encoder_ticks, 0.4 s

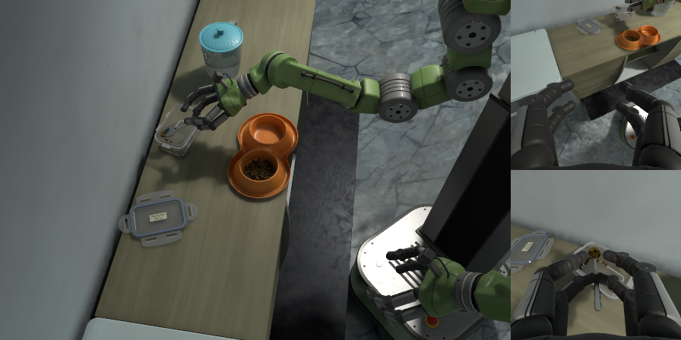R joints 40 -16 60 69 37 -61 83, 589 -532 87, 83 -33 -45, -36 -93 3, 22, tips 18 -19 146, 18 19 147, -18 6 143, -18 -7 142. L joints 10 3 74 58 113 -150 102, 560 102 227, 25 -68 -69, -94 -34 -1, 64, tips 18 40 147, 18 -40 147, -18 -40 146, -18 40 146. Torso joints 692. Camera 969 273 1128, -33 -46 -82, -81 59 0
2503,1862,2726,2832,2470,1360,2993,22,18,-19,146,18,19,147,-18,6,143,-18,-7,142,2165,2083,2894,2707,3335,342,3209,64,18,40,147,18,-40,147,-18,-40,146,-18,40,146,692

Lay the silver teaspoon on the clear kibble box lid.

2621,1893,2636,2846,2846,1329,2657,22,18,-19,147,18,19,147,-18,-12,132,-18,12,131,2166,2083,2894,2708,3335,342,3208,65,18,40,147,18,-40,147,-18,-41,146,-18,41,146,692
